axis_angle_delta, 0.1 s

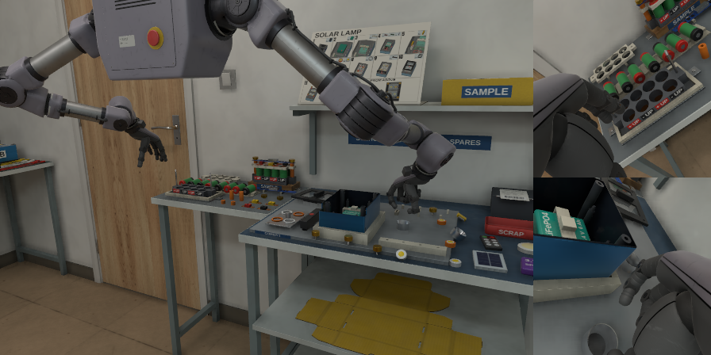R 389 -511 66, 1 0 -100, 70 72 1, 28, tips 15 17 109, 24 78 112, 5 43 74, -11 40 66, -27 38 59. L 275 360 178, 0 0 -100, -100 0 0, 96, tips 15 12 123, 26 -105 124, 5 -106 125, -16 -106 122, -40 -102 103. Base. Camera -786 -709 451, 85 47 -23, 48 -88 -3

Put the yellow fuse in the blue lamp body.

right position: 0.0 0.0 0.0; gripper: 2.5; thumb: 0.0 0.3 -0.1; index: -0.1 -0.3 -0.2; middle: 0.0 0.0 0.0; ring: 0.0 0.0 -0.1; little: 0.0 0.0 0.0
left position: 0.0 0.0 0.0; thumb: 0.0 0.0 0.0
base: 0.6 -0.7 0.0
